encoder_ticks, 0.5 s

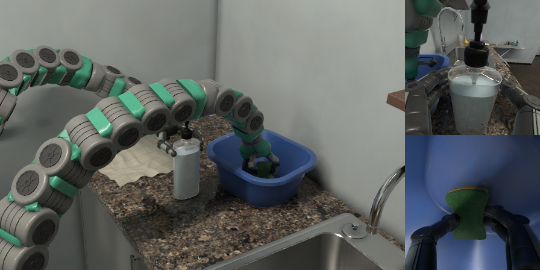R joints -19 16 12 13 -16 19 -130, 847 -173 950, 40 3 -92, -64 72 -26, 31, tips 0 -26 145, 12 22 147, -12 22 147. L joints -30 11 33 19 28 24 -25, 618 -86 1070, -3 -98 -18, -100 3 -1, 75, tips 0 49 146, 12 -43 147, -12 -43 147. Camera -149 -1174 1817, 53 71 -47, 81 -59 3
1832,2232,2183,2191,1868,2259,564,31,0,-26,145,12,22,147,-12,22,147,1709,2169,2421,2270,2367,2319,1765,75,0,49,146,12,-43,147,-12,-43,147

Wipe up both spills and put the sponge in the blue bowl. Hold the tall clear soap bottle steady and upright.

1834,2222,2177,2187,1868,2274,566,85,0,-51,146,12,50,147,-12,49,147,1787,2165,2363,2274,2373,2326,1805,91,0,59,146,12,-55,147,-12,-56,147
